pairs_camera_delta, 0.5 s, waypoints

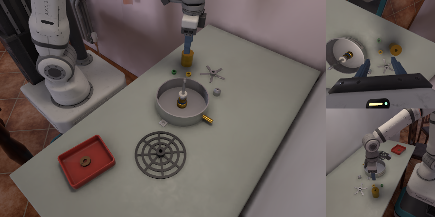R 90 -227 769, -1 63 78, 22 -76 61, 62. Camera 604, 1 -62 -79

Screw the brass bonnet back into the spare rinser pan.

position x=+9 y=-20 z=+77 rotation rx=+0.3 ry=+0.0 rz=+0.0
